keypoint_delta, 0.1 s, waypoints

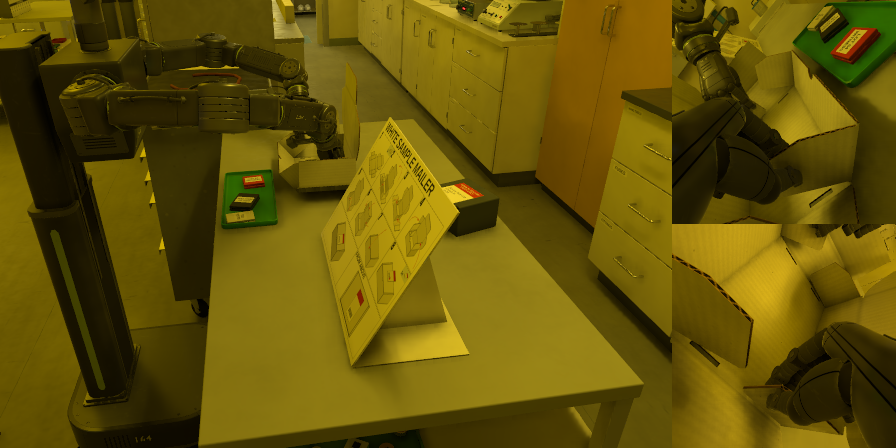R -21 576 1297, 26 96 -9, -4 10 99, 0, tips 12 35 104, 20 44 105, 5 44 104, -9 36 47, -18 35 43. L -115 557 1512, 9 98 -17, -14 18 97, 0, tips 13 -34 104, 21 -42 106, 5 -44 104, -8 -36 47, -18 -35 42. Base. Camera 621, -1 49 87, 100 2 0

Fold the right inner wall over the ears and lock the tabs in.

R500502500500501500501501500t507539472i494480488m498483490r500500500l501500501 L537522509462498487460496487t506462473i491523486m498518488r500500500l500500500 B500500500
